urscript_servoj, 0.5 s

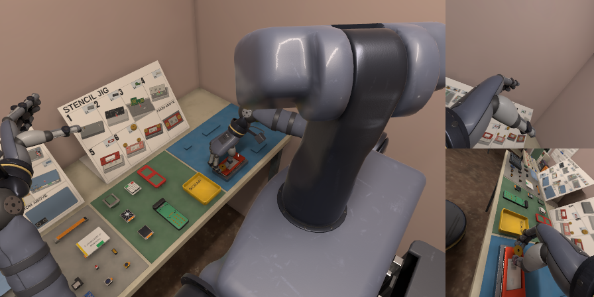R joints 8 53 -15 99 83 -69 -55, 447 -313 48, -1 -1 -100, 40 92 -1, 19, tips 15 31 124, 23 65 125, 7 64 125, -10 40 63, -21 40 57. L joints 32 13 -4 113 60 -52 51, 587 74 441, 18 -98 -9, -95 -15 -29, 96, tips 15 12 123, 21 -106 124, 4 -106 125, -13 -107 122, -28 -104 102. Torso joints 796. Base. Camera -1 225 824, 46 -55 -70, -77 -64 0
servoj([0.1445, 0.9283, -0.2632, 1.7316, 1.4459, -1.2060, -0.9647]) # right
rq_move(205) # right
set_thumb([0.015, 0.031, 0.124]) # right
set_index([0.023, 0.065, 0.125]) # right
set_middle([0.007, 0.064, 0.125]) # right
set_ring([-0.010, 0.040, 0.063]) # right
set_little([-0.021, 0.040, 0.057]) # right
servoj([0.5559, 0.2212, -0.0772, 1.9650, 1.0504, -0.9141, 0.8905]) # left
rq_move(0) # left
set_thumb([0.015, 0.012, 0.123]) # left
set_index([0.021, -0.106, 0.124]) # left
set_middle([0.004, -0.106, 0.125]) # left
set_ring([-0.013, -0.107, 0.122]) # left
set_little([-0.028, -0.104, 0.102]) # left
set_torso([0.796])
set_base([0.000, 0.000, 0.0000])

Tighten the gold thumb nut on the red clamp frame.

servoj([-0.1377, 0.6660, -0.0352, 2.0808, 0.5272, -1.1872, 0.2380]) # right
rq_move(246) # right
set_thumb([0.017, 0.042, 0.121]) # right
set_index([0.022, 0.060, 0.124]) # right
set_middle([0.006, 0.057, 0.123]) # right
set_ring([-0.010, 0.040, 0.059]) # right
set_little([-0.021, 0.041, 0.053]) # right
servoj([0.5548, 0.2213, -0.0768, 1.9637, 1.0507, -0.9128, 0.8889]) # left
set_base([0.000, 0.000, -0.0004])
